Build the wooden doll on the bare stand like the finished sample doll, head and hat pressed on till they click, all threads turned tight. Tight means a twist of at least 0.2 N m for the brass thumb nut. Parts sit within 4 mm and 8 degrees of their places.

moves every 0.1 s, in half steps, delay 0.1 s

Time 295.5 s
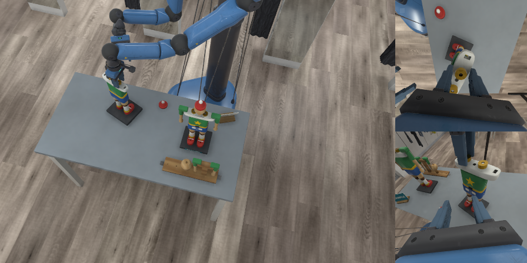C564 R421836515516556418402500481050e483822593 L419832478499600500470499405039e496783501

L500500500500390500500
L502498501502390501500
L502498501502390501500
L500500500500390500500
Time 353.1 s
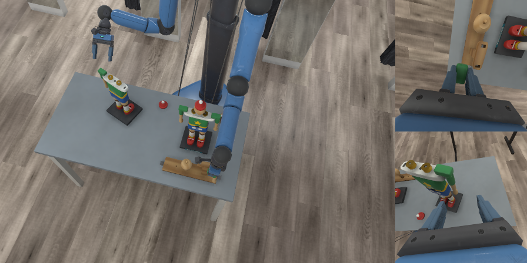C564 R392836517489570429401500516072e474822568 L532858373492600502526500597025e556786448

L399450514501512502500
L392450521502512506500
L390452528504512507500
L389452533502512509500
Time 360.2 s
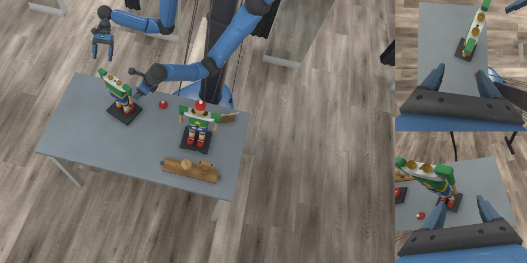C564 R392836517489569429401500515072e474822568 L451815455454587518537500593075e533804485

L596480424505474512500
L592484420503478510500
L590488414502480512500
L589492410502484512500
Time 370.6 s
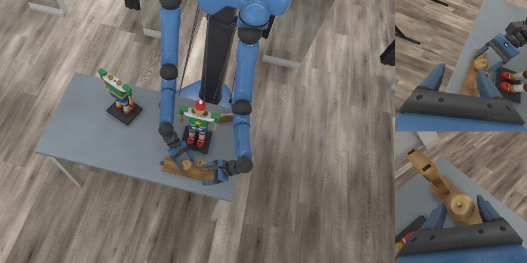C564 R508892392548569446425500434072e480838502 L526861369428570501502500600075e572833447

hold
hold
hold
R500500503500502500460
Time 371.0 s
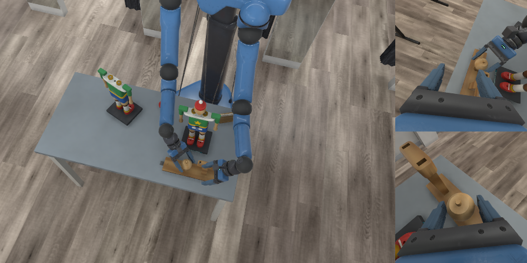C564 R508893391548569446425500434072e480838502 L526861369428570501502500600075e572833447

R501500502500500500460
R500500500500500500460
hold
R500500500500500500460
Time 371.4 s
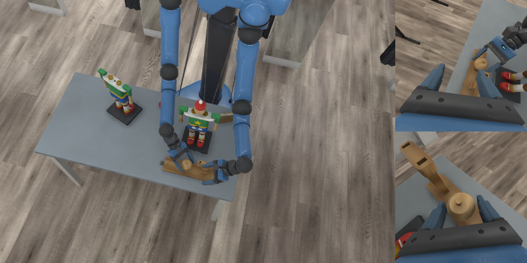C564 R508893392547569445424500434061e481838502 L526861369428570501502500600075e572833447

R500498500500500500460
R501498502500500500490
R501498502500500500490
R500498500500500500490
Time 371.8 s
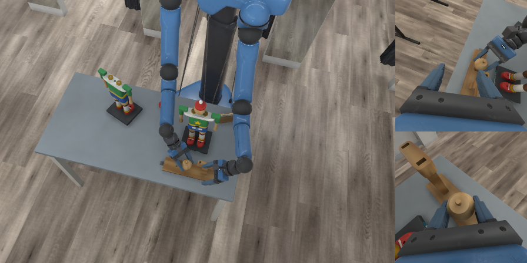C564 R508893392547569446424500434056e481838502 L526861369428570501502500600075e572833447

hold
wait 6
R501498502
hold
hold
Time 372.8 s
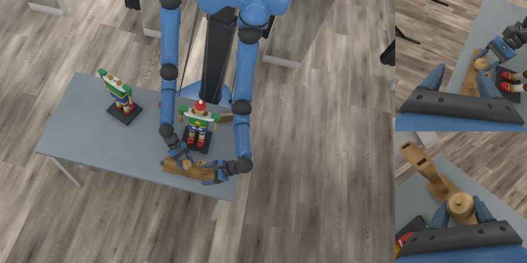C564 R508893392547569446424500434056e481838502 L526861369428570501502500600075e572833447

hold
R500484500
R500468500
R497456505500498500500
R493452511500494500500
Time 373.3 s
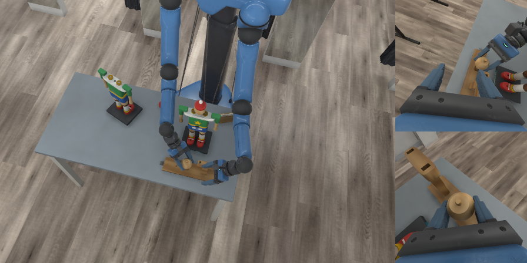C564 R508889392548569446425500434056e480840504 L526861369428570501502500600075e572833447

R482464523500484500500
R471480537500474500500
R457488555500464500500
R445488568500456500500
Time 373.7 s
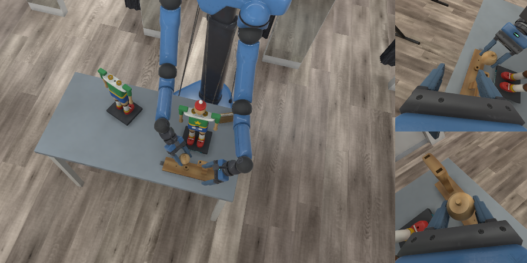C564 R503882398555569453435500424056e476842506 L526861369428570501502500600075e572833447

R440486572500452500500
R442482567502452499500
R453484556502458499500
R464488541500468500500
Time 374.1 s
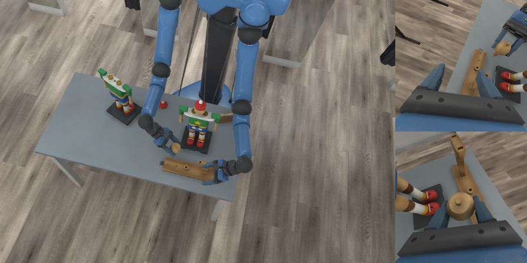C564 R490879413567569474464500407056e467840506 L526861369428570501502500600075e572833447

R481492521500482500500
R494498508
hold
hold
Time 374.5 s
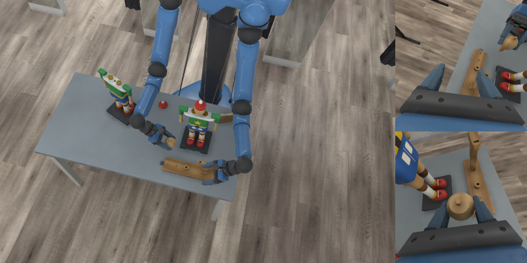C564 R487878417570569482475500403056e465839505 L526861369428570501502500600075e572833447

hold
R500490500e500492500 L498490501e500492500
R500476500e500480500 L498478501e500478500
R501464502e500466500 L501464502e500466500
R501452502e500460500 L501452502e502458499
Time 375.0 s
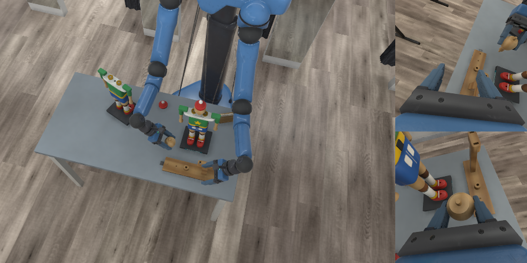C564 R487874417570569482475500403056e465835505 L526858369428570502502500600075e572829447

R501446502e500458500 L501446502e502456499
R500450500e500458500 L501450502e502456499
R500458500e500458500 L500456500e500458500
R500460500e500460500 L500460500e500460500
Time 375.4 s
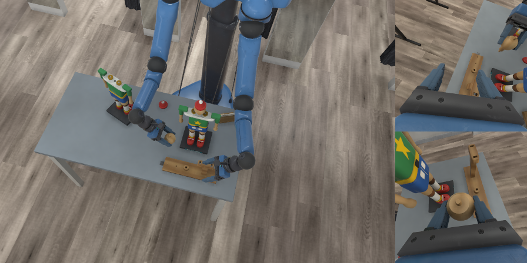C564 R487865417570569482475500403056e465828505 L526848369428570501502500600075e572822447

R500462500e500460500 L500462500e500460500
R500460500e500460500 L500462500e500460500
R500460500e500460500 L498460501e500460500
R501458502e500460500 L500458503e500460500
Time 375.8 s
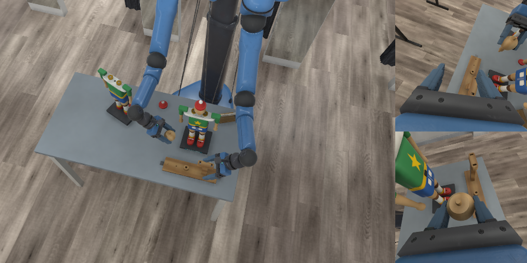C564 R487856417570569482475500403056e465819505 L526840369428570501502500600075e572813447

R500462503e501460502 L501462502e501460502
R498472501e500460500 L500472500e501460502
R500486500e500476500 L500486500e501476502
hold
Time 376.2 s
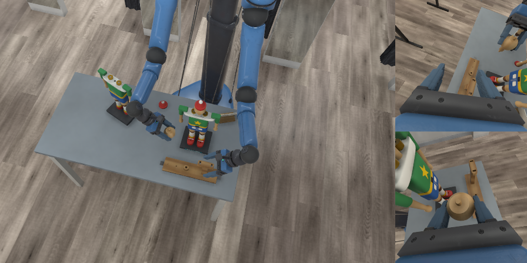C564 R487848417570569482475500403056e465809505 L526831369428570501502500600075e572803447

hold
hold
hold
R483488511497506497500 L490486519500502503500
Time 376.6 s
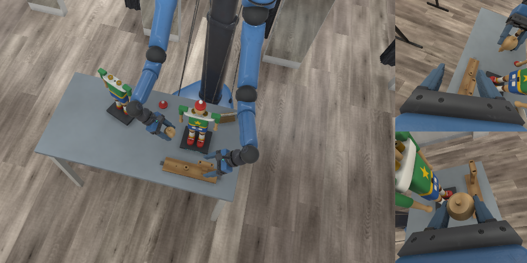C564 R487848417570569482475500403056e465809505 L526832369428570501502500600075e572803447

R467478523498514494500 L478472537501504504500
R449470533498522491500 L466460552501504507500
R434462540497526490500 L455452564501506510500
R421454549495532488500 L448446578502508512500
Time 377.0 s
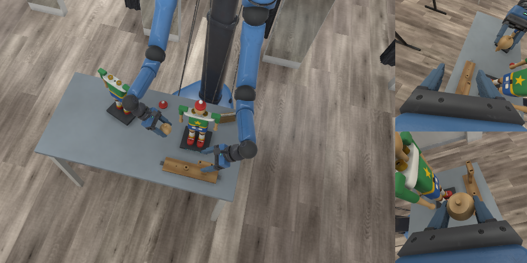C564 R478843422570565472463500407056e462817515 L521825377426567503504500600075e570810453

R413448552494538490500 L443440587502510512500
R409448556495542491500 L440438593502510512500
R407448557498544494500 L439440596502510512500
R406446559499548498500 L439444598502512512500
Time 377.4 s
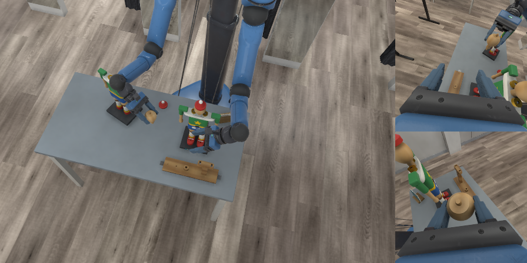C564 R459832433562559449437500422056e459825531 L508812397421560509511500599075e566817461

R405448562501550502500 L439450601502512512500
R407450563504552502500 L440456603502510509500
R406452566504554502500 L442462604502510509500
R406454572504554502500 L441472607502510506500
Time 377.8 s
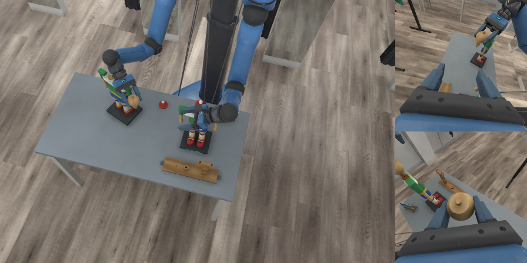C564 R438821447538560430412500452056e458830541 L495802419418555515519500598075e560822470

R411458578504554502500 L441486610501508502500
R421468583504552502500 L445506612500508500500
R432482586507550502500 L451524609500508497500
R451492581511544501500 L459542603499504493500
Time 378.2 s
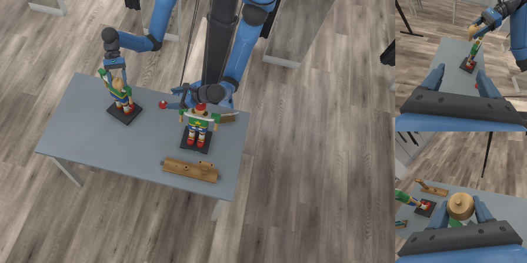C564 R420813465508563422400500490056e459832550 L482801443418554521524500597075e556827482

R467500570513536500500 L463558599498502491500
R480514551510524499500 L470574591498502491500
R487524532507514499500 L473586583498502491500
R493530516504508499500 L477594575497504490500
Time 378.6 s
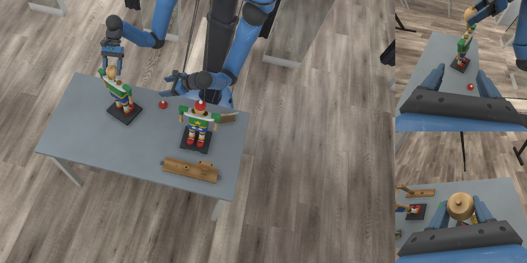C564 R413814479490568427401500513056e462834554 L474816464423560521526500597075e560834500

R498528504 L481598568497506490500
R500518500 L485604563498510491500
R500506500 L487610558498514491500
L490612553498520494500
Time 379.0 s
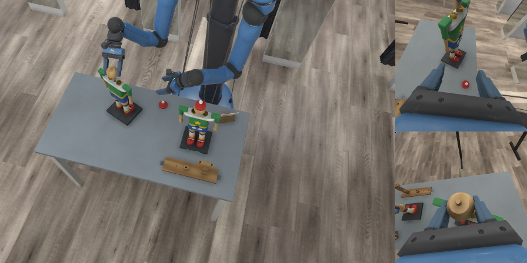C564 R413819480489569428401500516056e465835556 L470838479429566524532500595075e568836511

L492614549498526494500
L493616545499532496500
L496614542499538498500
L498610538499540498500
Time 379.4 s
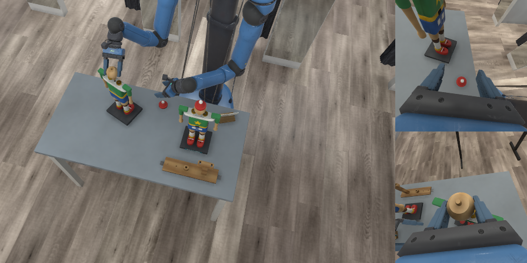C564 R413819480489569429401500516056e465835556 L468864490438569538552500586075e569837513

L497604531499540498500
L501590523500534500500
L501572517500524500500
L502552509500512500500
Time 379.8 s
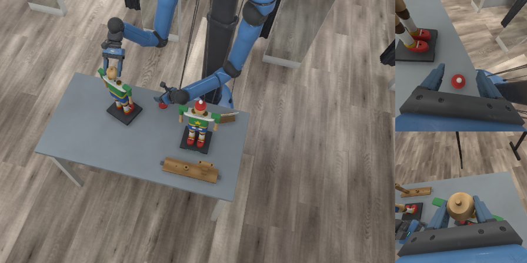C564 R413819480489569429401500516056e465835556 L468886496451569553573500568075e562835509

L501536502
L500518500
hold
hold
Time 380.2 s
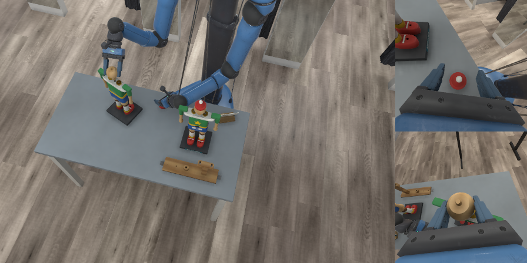C564 R413819480489569429401500516056e465835556 L468892497452569555575500566075e561835508

hold
R502500499501500502500
L502500499500502500500
R502504499
R502508499
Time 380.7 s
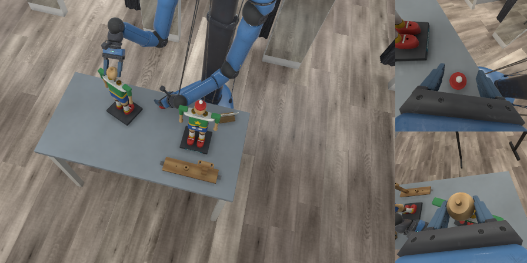C564 R413819480488569429401500516056e465835556 L468892497453569555575500566075e561835508

R500508500
R500508500
R500508500
R500508500
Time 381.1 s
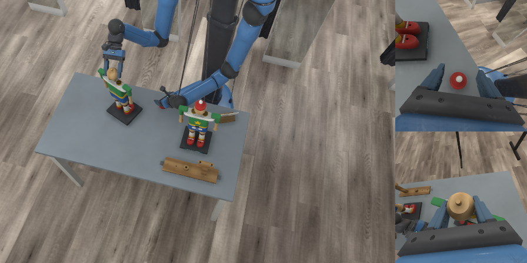C564 R413821480489569429401500516056e466835557 L468892497453569555576500565075e561835508

R500508500
R500510500
R500510500
R500510500
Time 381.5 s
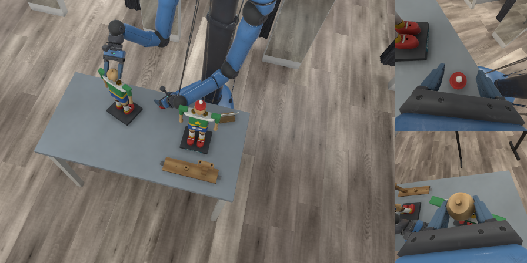C564 R413823480488569429401499516056e467835558 L468892497453569555576500565075e561835508

hold
hold
R502500499
hold
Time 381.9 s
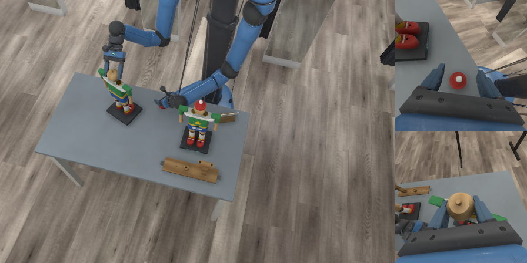C564 R413824480488569429401499516056e468835558 L468892497453569555576500565075e561835508

hold
hold
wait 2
R502504499
R502508499
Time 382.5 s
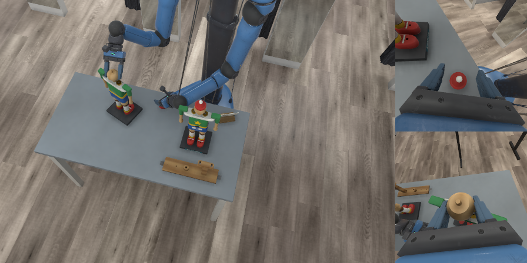C564 R413824480488569429401499516056e468835558 L468892497453569555576500565075e561835508

R502514499
R502516499
R502514499
hold
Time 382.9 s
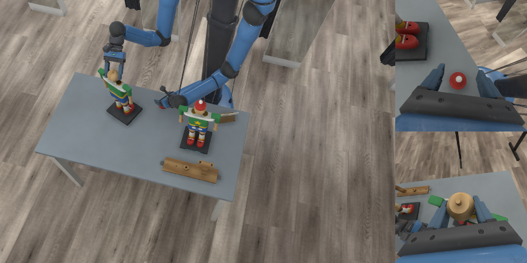C564 R413825480488569428401499516056e469836559 L468892497453569555576500565075e561835508

hold
R502506499
R502502499
R502498499
R502496499
hold
